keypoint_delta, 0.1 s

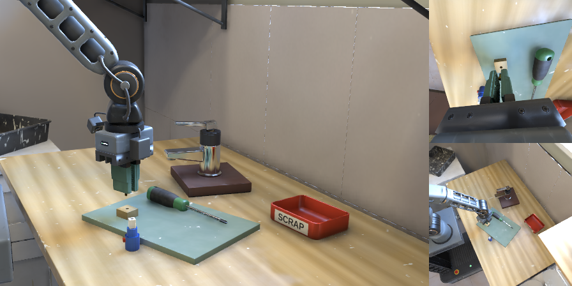R -155 320 930, 0 100 1, 58 -1 81, 7. Camera 1244, 1 25 97, 100 -2 0

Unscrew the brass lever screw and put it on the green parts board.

R501504502499500512502500488
